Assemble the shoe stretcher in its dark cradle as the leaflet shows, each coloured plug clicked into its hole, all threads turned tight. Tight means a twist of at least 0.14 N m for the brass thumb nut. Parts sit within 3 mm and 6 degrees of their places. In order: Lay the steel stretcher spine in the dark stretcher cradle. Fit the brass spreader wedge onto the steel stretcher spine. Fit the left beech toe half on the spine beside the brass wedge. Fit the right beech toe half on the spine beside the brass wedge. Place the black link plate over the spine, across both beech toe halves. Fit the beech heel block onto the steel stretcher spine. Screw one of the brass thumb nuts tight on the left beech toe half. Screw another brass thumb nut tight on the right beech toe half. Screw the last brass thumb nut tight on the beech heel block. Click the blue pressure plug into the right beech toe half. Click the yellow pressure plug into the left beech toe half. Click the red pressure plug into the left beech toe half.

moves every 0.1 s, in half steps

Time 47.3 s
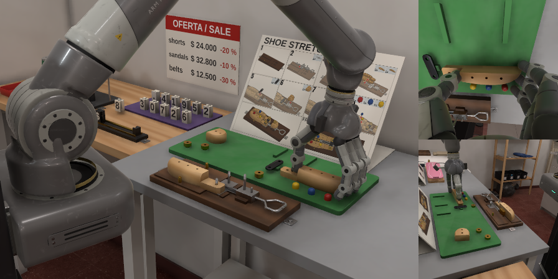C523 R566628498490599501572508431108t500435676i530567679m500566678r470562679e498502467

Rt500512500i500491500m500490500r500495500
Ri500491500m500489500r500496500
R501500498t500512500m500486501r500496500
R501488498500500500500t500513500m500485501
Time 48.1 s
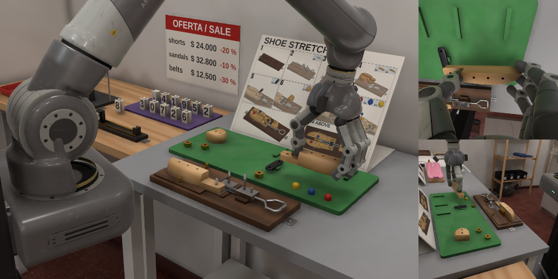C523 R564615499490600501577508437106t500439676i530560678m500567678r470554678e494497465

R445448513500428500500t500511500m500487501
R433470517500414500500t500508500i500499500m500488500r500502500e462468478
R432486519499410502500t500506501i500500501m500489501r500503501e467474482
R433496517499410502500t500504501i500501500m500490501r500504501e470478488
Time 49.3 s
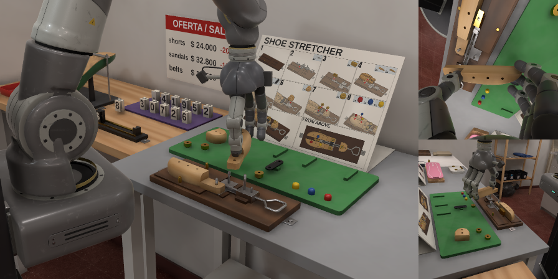C523 R519610509504599491522508597106t500438676i530560678m500567678r470556679e469481455

R429500515500412500500
R431504513499412502500
R432510514499414502500m500485501
R439522514499422502500
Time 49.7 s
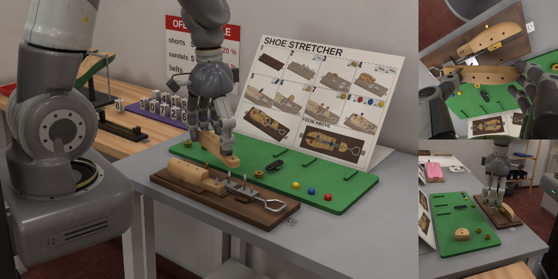C523 R504612512509599495457509590106t500438676i530560679m500567678r470556678e460478451

R448530512500432500500
R462530507502452501500
R479522503502472501500m500487501
R492512502500486500500
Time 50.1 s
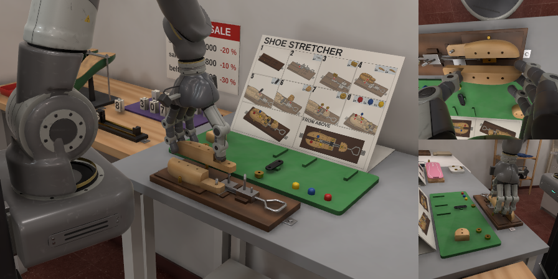C523 R497618513510599498430508571106t500438676i530560679m500567678r470556678e460478452

R497504501
hold
hold
hold
R501500498502502501500
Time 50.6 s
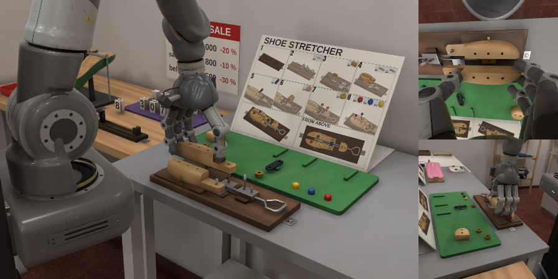C523 R497618513510599498430509570106t500438676i530560679m500567678r470556678e460478452

R501500498504502500500
R501504498
R500508500
R501510503
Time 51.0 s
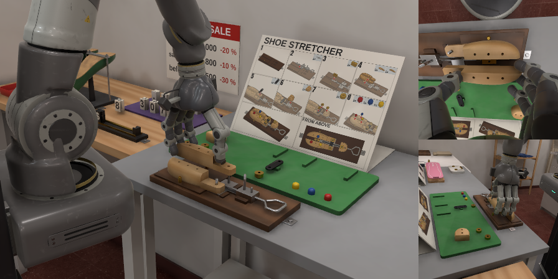C523 R497619513510599500430507571106t500438676i530560679m500567678r470556678e460478452

R500500500
hold
hold
hold
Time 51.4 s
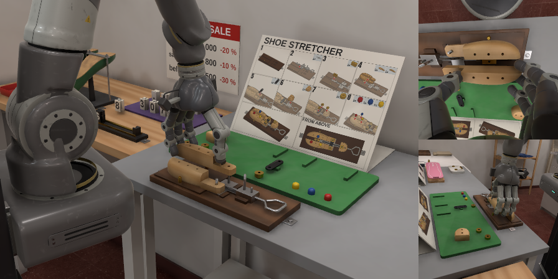C523 R497619513510599500430508571106t500438676i530560679m500567678r470556678e460478452

hold
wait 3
R501500503
hold
R500500500
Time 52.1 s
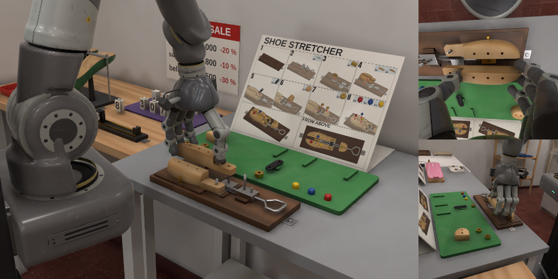C523 R498619513510599500430507571106t500438676i530560679m500567678r470556678e461478452

R499504497
R498508499
R500510500
R500510500
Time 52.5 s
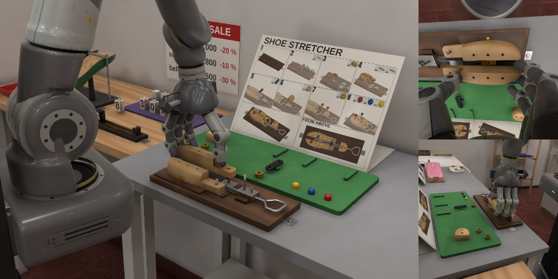C523 R497621513510599500430507571106t500438676i530560679m500567678r470556678e462479453

R500510500
R500512500
R500512500
R500514500
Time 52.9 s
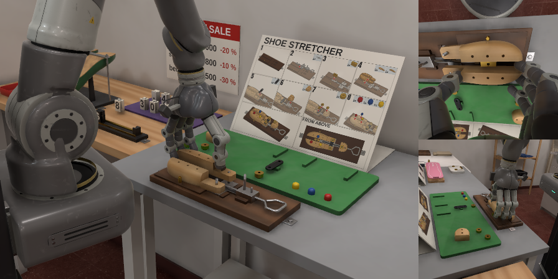C523 R498623513510599500430508571106t500438676i530560679m500567678r470556678e463479455

R500512500
R498510499500498500500
R498510499
R498510499
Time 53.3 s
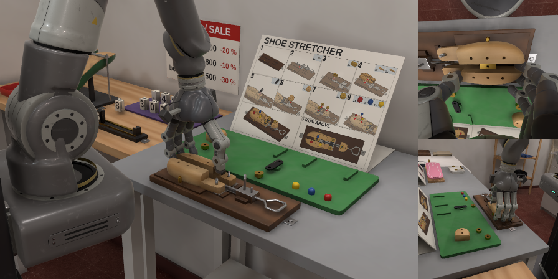C523 R497626513510599500430508571106t500438676i530560679m500567678r470556678e465480456

R500508500
hold
hold
R500500500
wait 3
R500502500t500507501m500490501
R498504499t500503500m500496500
R498504499500498500500t500499500i500501500m500501500r500501500
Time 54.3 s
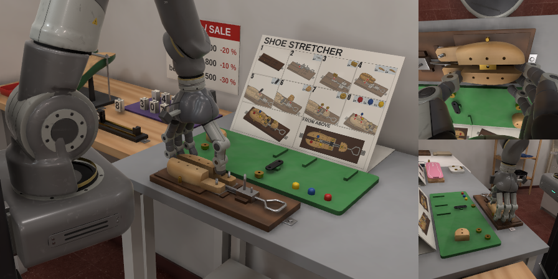C523 R497626513510599500430508571107t500437676i530560679m500567678r470556678e465480456

R499502497t500498500i500502500m500502500r500502500
Rt500497500i500504500m500503500r500504500
R498498499t500496500i500505500m500504500r500505500
R500488500t500492500i500509500m500506500r500511500
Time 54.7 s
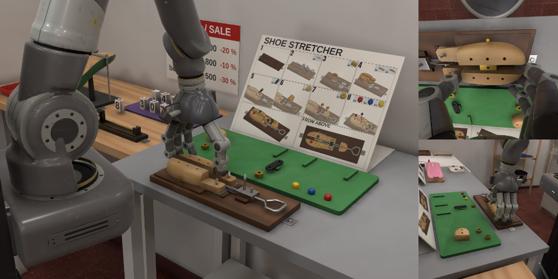C523 R497626513510599500429507570113t500435676i530562679m500571678r470559679e465480456

R500476500500502500500t500494500i500510499
R500470500i500509499m500501500
R502472501i500503499m500496500
R502484501i500499500m500494500
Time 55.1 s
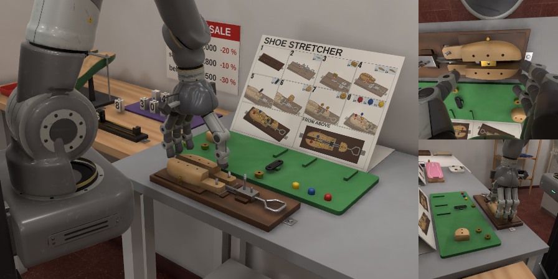C523 R497620513510599500430507571121t500429676i530572678m500574678r470568679e461479453

hold
R500500500i500498500
hold
Rr500501499
Rt500496501i500509499m500503501r500510499
Rt500489502i500525496m500510502r500522496
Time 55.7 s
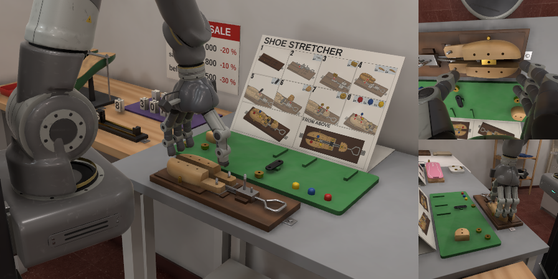C523 R497620513510599500430507571119t500428676i530570678m500570678r470570678e461479453

Rt500486502i500541489m500516501r500538490
Rt500483499i500541484m500517499r500544482
Rt500489499i500528486m500511499r500535482
Ri500513491
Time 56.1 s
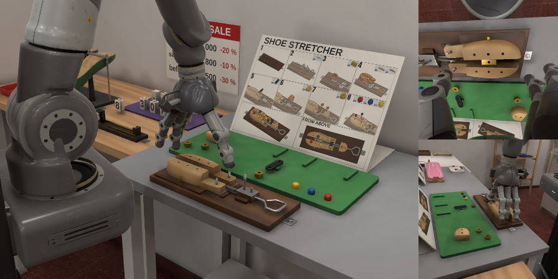C523 R497620513510599500430507571152t500411677i530615664m500589678r470617663e461479453

Rt500496499i500509493
Rr500503498
Rt500503499i500505496m500496500
R500494500t500511500m500488500
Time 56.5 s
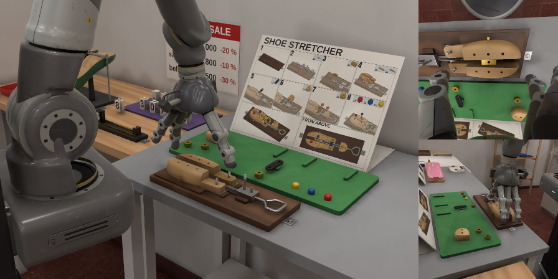C523 R497620513510599500430507571152t500408676i530624658m500590678r470625657e461479453

R503490499t500512500
R512486500t500511499m500490499
R522484502501498503500t500508499m500490499
R539486505t500507500m500489500
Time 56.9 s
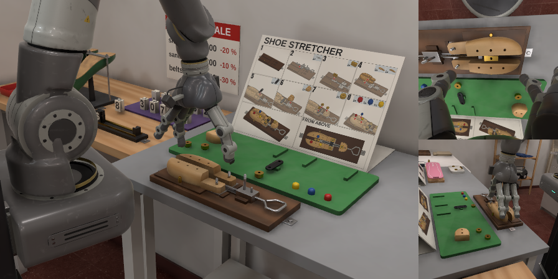C523 R500617514510600500429507570130t500422676i530624657m500575678r470625657e461478452

R555492506500498504500t500506500m500488500
R566498508500496504500t500506500m500487500
R570500508500496504500t500507500m500488500
R570500508500496504500t500508500m500488500
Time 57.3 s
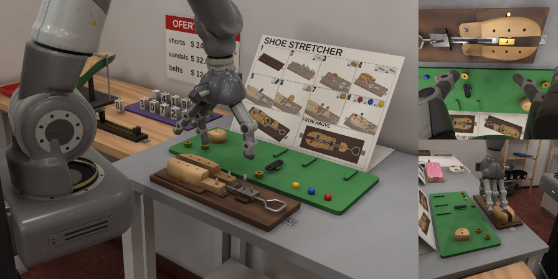C523 R513616515506600500427504568108t500429676i530624657m500560678r470625657e469481453

R572500509500496504500t500508500m500488500
R572504509500494504500t500509500m500488498
R572506509501496503500t500509500m500488493
R566510508501496503500t500509500m500488487
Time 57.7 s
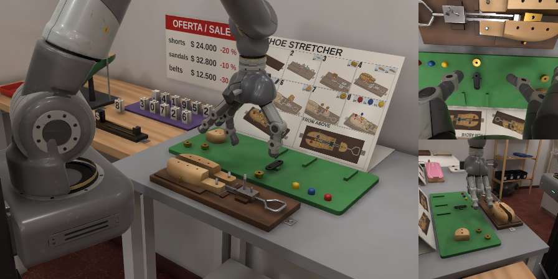C523 R529616518502600500425502566084t500438676i530624657m500546676r470625657e481486456

R557516507501496503500t500510499m500487484
R542522505501498503500t500510500m500489489
R528524504t500510498m500490494
R518518502t500512491m500491498
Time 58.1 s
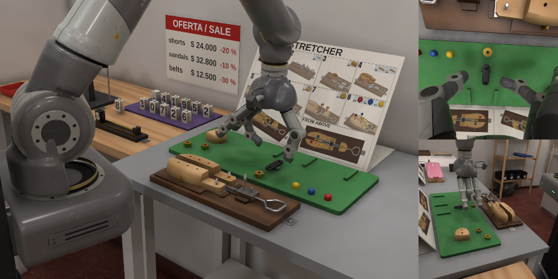C523 R539621519500600500423500564059t500448676i530624657m500531661r470625657e490492458

R511510502500498500500t500512487m500494500
Rt500512484m500495500
Rt500511488m500496500
Rt500509494
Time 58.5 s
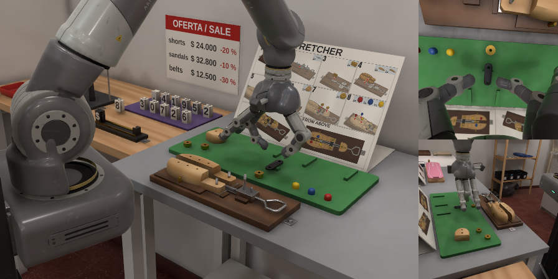C523 R540622519499600500423500564036t500464660i530624657m500524660r470625657e491493458

Rt500507498
Rt500505500
Rt500505501
R500500500t500503500m500499499
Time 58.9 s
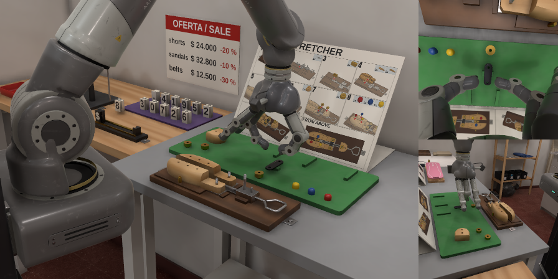C523 R540622519500600500423500564028t500471658i530624657m500522660r470625657e491493458

R498506499t500504499i500496503m500496498r500498502
R498512499t500501500i500500499m500499500r500500499
R498512499500502500500t500502499i500498502m500496499r500499501
R498512499t500502500i500503498m500502501r500501499
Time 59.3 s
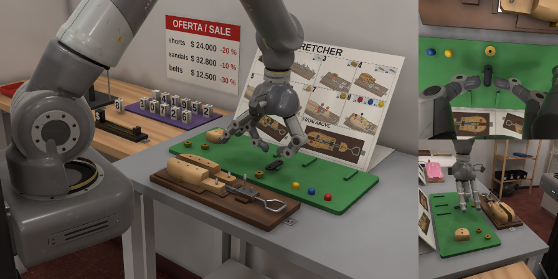C523 R540624519500600500423500564023t500474657i530623658m500520659r470622659e492494459

R496512500t500502500r500504496
R496514500501500498500r500503497
R498514499
R500516500r500503497
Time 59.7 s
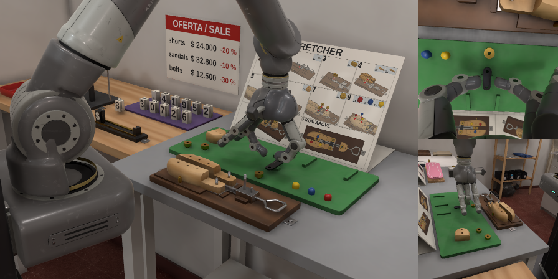C523 R539627519500600500424500564023t500475658i530625657m500521660r470622659e493494459

R502524501
R500528500
R501522498
R501514498t500505500m500496500r500503498
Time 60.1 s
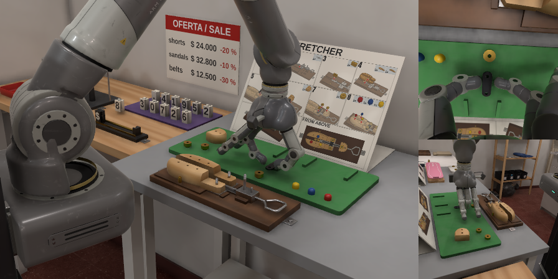C523 R539632519500600500424500564023t500476658i530625657m500522660r470622659e495496461

R500506500
Rm500495500
R500500500t500504500m500495500
Rm500496500
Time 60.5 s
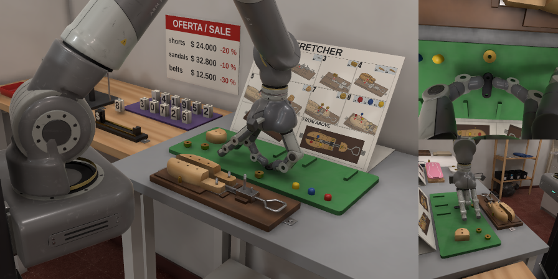C523 R539633519500600500424500564014t500480658i530625657m500517660r470624657e495497461

Rt500498500m500500501
Rt500500499i500499501m500497498r500498502
R500502500t500502498i500495504m500495497r500493506
Rt500502499i500493506m500496498
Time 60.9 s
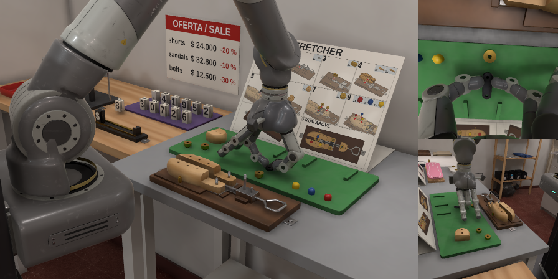C523 R540633519500600500424500564013t500480657i530624658m500516659r470623659e495497461

R500498500t500503499i500494505m500495498r500492506
R500488500i500492506m500494498r500492506
R498472499500504500500t500504498i500492506m500493497r500492506
R494456494500518500500t500505498i500492506m500493497r500492505
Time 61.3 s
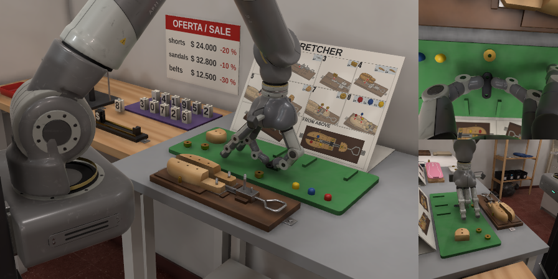C523 R539630519500600500424500565013t500480658i530614665m500515660r470613666e494495460

R489450491499536502500t500506497i500492505m500492496r500492505
R482460487499560502500i500493505r500492505
R477478481499578502500i500494504m500491496r500492505
R473488479498584503500i500494503r500492505
